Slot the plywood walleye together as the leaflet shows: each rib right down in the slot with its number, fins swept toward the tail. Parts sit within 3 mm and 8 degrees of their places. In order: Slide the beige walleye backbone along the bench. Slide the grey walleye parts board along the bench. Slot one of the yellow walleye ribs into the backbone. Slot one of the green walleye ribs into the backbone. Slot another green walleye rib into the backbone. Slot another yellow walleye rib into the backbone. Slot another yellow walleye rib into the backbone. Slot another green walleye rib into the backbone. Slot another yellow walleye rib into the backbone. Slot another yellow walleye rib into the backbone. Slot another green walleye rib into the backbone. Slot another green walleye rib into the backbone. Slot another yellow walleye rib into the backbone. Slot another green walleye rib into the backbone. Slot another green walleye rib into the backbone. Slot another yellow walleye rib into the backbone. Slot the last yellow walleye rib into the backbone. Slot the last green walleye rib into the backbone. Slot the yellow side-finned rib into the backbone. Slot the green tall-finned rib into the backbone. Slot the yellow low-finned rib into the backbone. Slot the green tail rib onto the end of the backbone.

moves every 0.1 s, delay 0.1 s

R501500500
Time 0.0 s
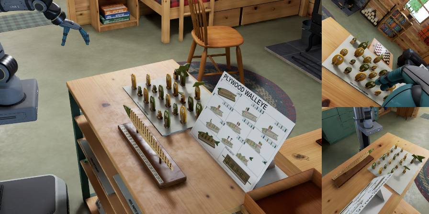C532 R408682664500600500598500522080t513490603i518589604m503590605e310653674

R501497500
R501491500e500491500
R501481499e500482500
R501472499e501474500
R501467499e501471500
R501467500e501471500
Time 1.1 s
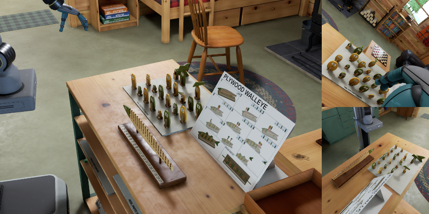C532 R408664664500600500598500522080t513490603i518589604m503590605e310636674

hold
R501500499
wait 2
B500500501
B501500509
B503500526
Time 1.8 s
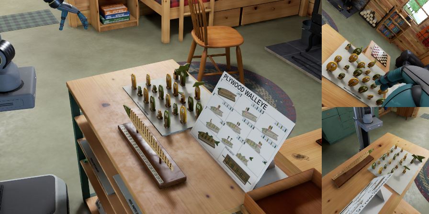C532 R408664664500600500597500522080t513490603i518589604m503590605e310635674

B505501544
B506501557
B507501561
B506501556
B505501542
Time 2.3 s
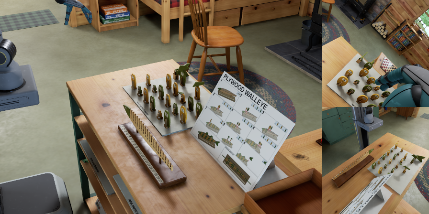C532 R411664685500600500591500541080t513490603i518589604m503590605e312635676

B503501523
B508500507
B521500500
B536500499
B542500500
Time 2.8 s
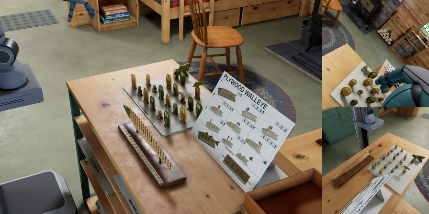C532 R417664691500600500590500543080t513490603i518589604m503590605e319635679

B536500500
B520500500
hold
R496498498
hold
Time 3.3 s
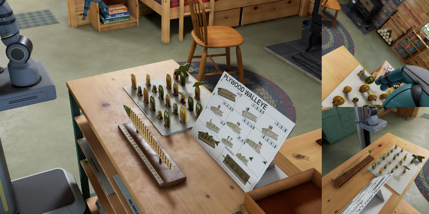C532 R425664695500600500590500543080t513490603i518589604m503590605e327635683

hold
R507508493t500501501i500499501m500498500
R511517484t500507501i500493501m500493500
R517529473t500511501i500488501m500488500
R522537466t500514501i500489500m500488500
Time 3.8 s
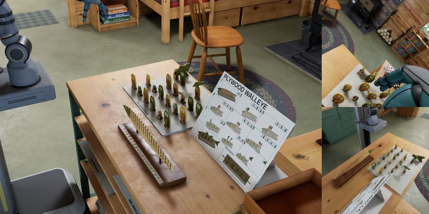C532 R428668691500600500590500543074t513495604i518582606m503584605e329635683

R526543461t500513500m500488500
R528546458t500512500i500493499m500488500
R528548456t500511500i500489500m500488500
R528548456t500506500i500489500m500495500
R528548456t500504500i500495500m500495500
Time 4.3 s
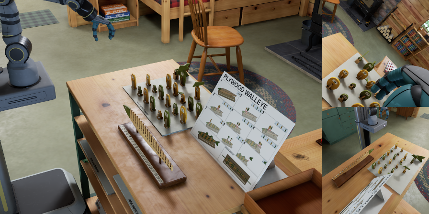C532 R438686675500600500590500543041t513512605i518567606m503566605e341634683

R528548456i500499500m500498500
R528548455t501514498i500492499m500494499
R528548456t500500499i500499500m500499500
R528548456t501511498i500491499m500495499
R528548456t499495500i500503500m500501500
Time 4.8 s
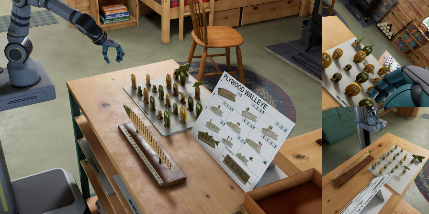C532 R449705658500600500590500543030t513519604i518561605m504562605e362638681

R528548456t500496501
R528548456
R527547458500500500500t500497501
R526545460
R523540464
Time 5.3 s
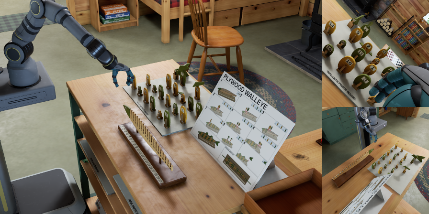C532 R460723641499600500590501543035t513515605i518564605m503563605e381650673

R520535469
R515529476
R511523483
R507514490
hold
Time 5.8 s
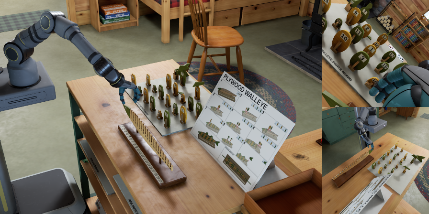C532 R466735631499600500590501544035t513515605i518564605m503563605e389661665

hold
hold
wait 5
R500505501
R500512501500499500500
R500520501
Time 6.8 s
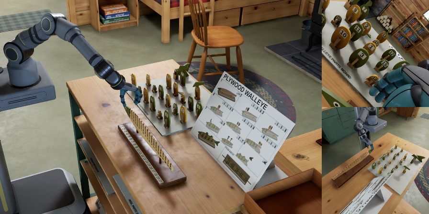C532 R466737631500600500590500544035t513515605i518564605m503563605e389662665

R500524500
R500525500
R500523501
R500519501
R499515500499500499500t500501500
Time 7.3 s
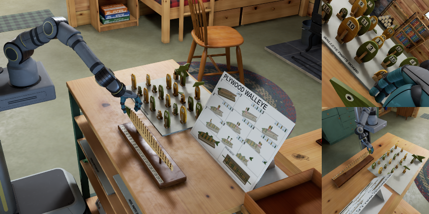C532 R466746631500600500590500544035t513515605i518564605m503563605e391665663

R495509498499499499500i500499500m500499500
R490504495500497499500t500502500i500498500
R486501493500496500500t500505499
R484500492500496500500t500502500m500499500
R484500492500496500500t500504499i500499500
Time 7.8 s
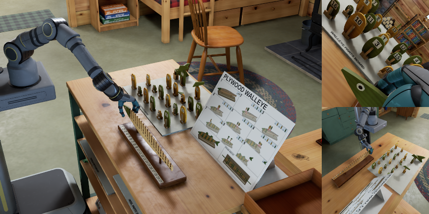C532 R463748629500600500588500547030t513519604i518562605m503562605e390665661

R484500492500496500500t500508499i500495500m500497500
R483500492500496501500t500501500i500499500m500500501
R482500491500496501500t500504499i500495499m500498499
R482499491500495501500t501508498i500492498m500496499
R483500491500495500500
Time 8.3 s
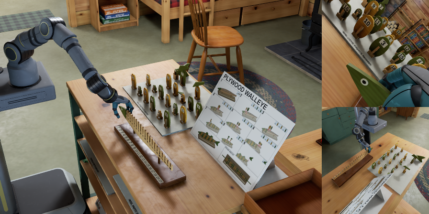C532 R456748626500600500585500553022t514526603i518560605m503561605e388664659

R483500491500495500500t501511497i500490498m500495499
R484500492500496500500t500508497i499491498m500496499
R488499494t500509498i499489498m500494499
Rt499488504i500501501m500500501
hold
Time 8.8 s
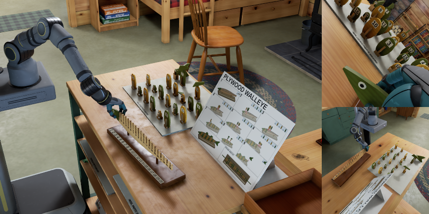C532 R451748623500600500583500556007t514535601i517554604m503555604e386663657

Ri501505501
Ri500503501
Ri500501500
Rt500494500i500504500m500504500
Rt500493500i500505500m500506500
R500500500
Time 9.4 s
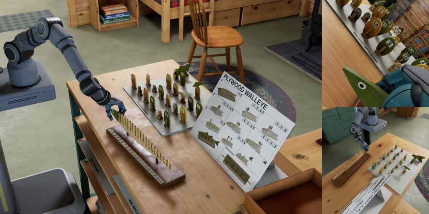C532 R451748623500600500583500556027t513520605i518560605m503559605e386663657

Ri500502500
hold
hold
R500494501
R500485501
R500475501
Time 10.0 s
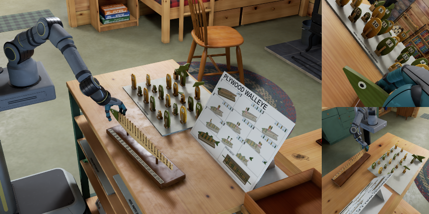C532 R451748623500600500583500556036t513515605i518563605m503564605e386662657

R500469500
R500469500
R501472500
R501479501
hold
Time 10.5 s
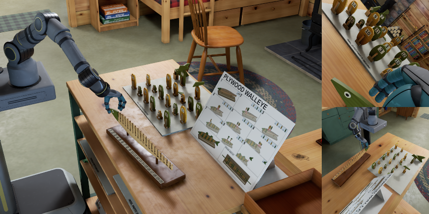C532 R451736623500600500583500556036t513515605i518563605m503564605e383658660

R500494500
R500498500
hold
hold
R504500512t500499500i500501500m500501500
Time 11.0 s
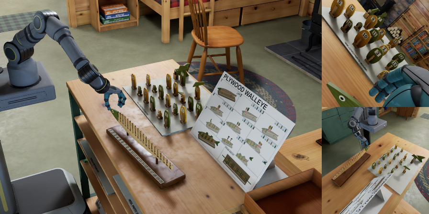C532 R451735623500600500583500556036t513515605i518563605m503564605e383658660

R509500526500501500500
R515499543500502500500
R519500556500503500500i500501500e500486530
R522499564500504500500
R523500568500504500500
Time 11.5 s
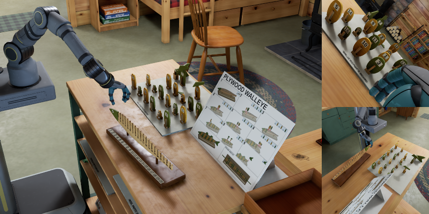C532 R456735638500600500584500554037t513514605i518564605m503564605e383653668

R523500569500504500500
R523500570500504500500
R523499570500504500500
R523500570500504500500
R523500568500504500500
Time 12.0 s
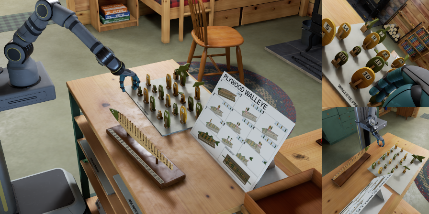C532 R465735666500600500587500549037t513514605i518565605m503565605e382650680

R522501566500504500500
R520502560500504500500
R518504552
R514507540
R510510528500501500500
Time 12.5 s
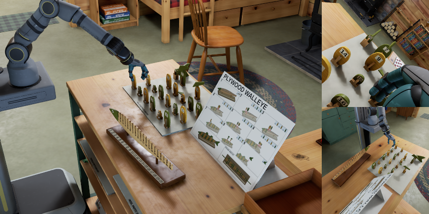C532 R473736689500600500589500545037t513514605i518565605m503565605e384651689

R505509516500501500500
hold
R501502502
hold
hold
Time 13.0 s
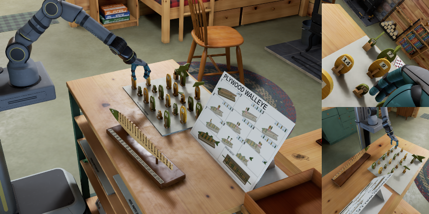C532 R474738693500600500590500544037t513514605i518565605m503565605e385652690

hold
hold
hold
R500500499
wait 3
R500507500
R500515499
R500525499
R500532499501501499500
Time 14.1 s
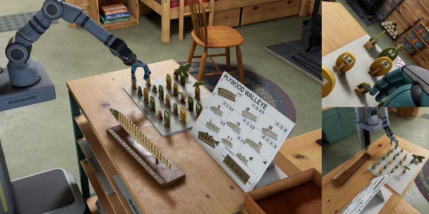C532 R474743692500600500590500544037t513514605i518565605m503565605e386654690

R500536500
R500537500
R500534500500500500500e513516495
R500530500t500504500i500497500m500497500e512514497
R500524500t500505500i500495500m500495500
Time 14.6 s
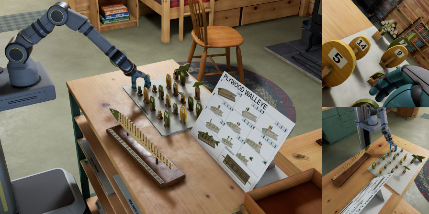C532 R474757692500600500590500544035t513516605i518563605m503563605e392659687

R499518500i500495500
R497511498t500506499m500499500
R493505497t500501500m500499500
R489502495m500499500
R486501493
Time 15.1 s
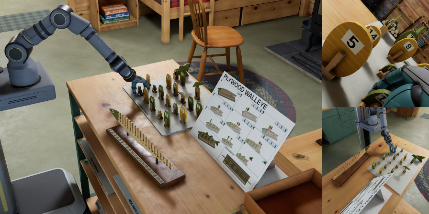C532 R472760691500600500590499544027t513521604i518560606m503560605e393661685

R484501492i500499500
R481501490
R480501490
R480501490i500497500m500497500
R480501491i500496499m500496499
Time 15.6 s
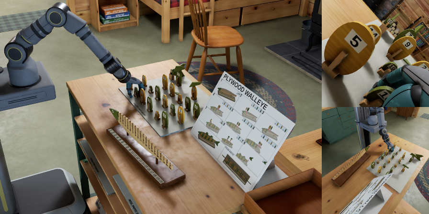C532 R466760688501600500590499544029t512520605i518561606m503561606e390657681

R480501490t500499500
R480501490m500495499
R480501490i500496499
R480501490
R480501490t501500500
